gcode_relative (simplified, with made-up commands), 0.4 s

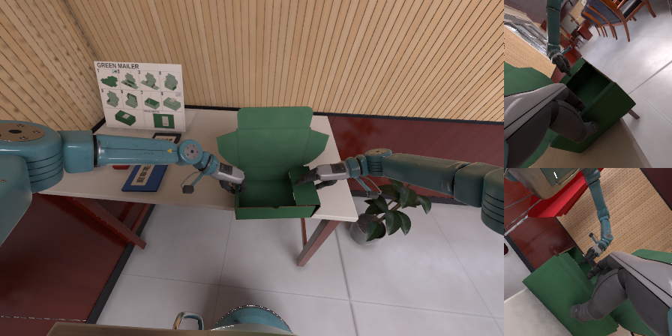R 519 -161 850, 9 53 -84, -15 85 51, 40, tips 15 9 124, 15 85 125, 6 43 74. L 500 73 829, 8 -10 -99, -8 99 -11, 0, tips 16 -37 123, 17 -55 123, 7 -46 60. Base. Head 3 49. Camera 146 4 1358, 66 3 -75, 5 -100 0

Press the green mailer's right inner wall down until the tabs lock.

T1 G91 G1 X1.0 Y0.2 Z-1.0 A0.0 B0.0 C0.0 S40.0
T1 M100 (thumb) 0.2 1.7 0.0
